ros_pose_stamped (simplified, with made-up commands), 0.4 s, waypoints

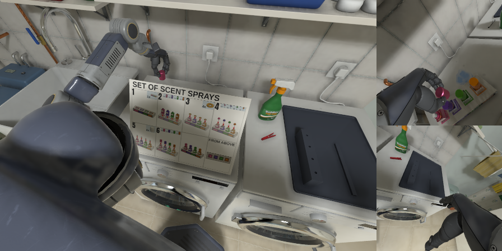R 344 -342 204, 0 0 -100, 100 0 0, 96, tips 15 -12 123, 21 106 124, 4 106 125, -13 107 122, -28 104 102. L 505 537 193, 0 0 -100, -100 -5 0, 20, tips 15 -30 124, 24 -65 125, 5 -65 125, -10 -43 56, -22 -42 51. Base. Head 39 52. Camera 91 48 620, 48 39 -79, 63 -78 0
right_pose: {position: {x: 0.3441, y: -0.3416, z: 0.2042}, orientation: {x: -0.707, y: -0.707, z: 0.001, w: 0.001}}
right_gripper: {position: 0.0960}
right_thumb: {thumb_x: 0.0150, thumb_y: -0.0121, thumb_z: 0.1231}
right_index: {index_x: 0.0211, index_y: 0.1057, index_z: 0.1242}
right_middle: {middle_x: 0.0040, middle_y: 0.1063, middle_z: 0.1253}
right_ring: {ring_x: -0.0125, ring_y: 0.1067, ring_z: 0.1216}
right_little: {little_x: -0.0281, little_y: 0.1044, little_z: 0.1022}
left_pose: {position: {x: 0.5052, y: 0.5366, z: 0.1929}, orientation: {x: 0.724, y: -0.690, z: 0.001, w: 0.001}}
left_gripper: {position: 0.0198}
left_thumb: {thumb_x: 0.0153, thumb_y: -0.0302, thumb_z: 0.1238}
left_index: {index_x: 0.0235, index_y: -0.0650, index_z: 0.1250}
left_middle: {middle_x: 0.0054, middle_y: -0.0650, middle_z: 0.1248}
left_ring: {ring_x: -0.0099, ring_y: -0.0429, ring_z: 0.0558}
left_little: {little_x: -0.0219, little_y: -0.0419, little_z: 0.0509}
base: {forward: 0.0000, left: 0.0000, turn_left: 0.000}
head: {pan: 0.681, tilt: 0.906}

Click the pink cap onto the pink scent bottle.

right_pose: {position: {x: 0.3441, y: -0.3413, z: 0.2044}, orientation: {x: -0.707, y: -0.707, z: 0.001, w: 0.001}}
right_thumb: {thumb_x: 0.0149, thumb_y: -0.0120, thumb_z: 0.1231}
left_pose: {position: {x: 0.4858, y: 0.6262, z: 0.1628}, orientation: {x: 0.716, y: -0.698, z: -0.002, w: 0.000}}
left_gripper: {position: 0.0049}
left_thumb: {thumb_x: 0.0197, thumb_y: -0.0630, thumb_z: 0.1089}
left_index: {index_x: 0.0208, index_y: -0.0461, index_z: 0.1180}
left_middle: {middle_x: 0.0052, middle_y: -0.0476, middle_z: 0.1169}
left_ring: {ring_x: -0.0100, ring_y: -0.0431, ring_z: 0.0556}
left_little: {little_x: -0.0216, little_y: -0.0419, little_z: 0.0510}
base: {forward: -0.0001, left: 0.0002, turn_left: 0.000}
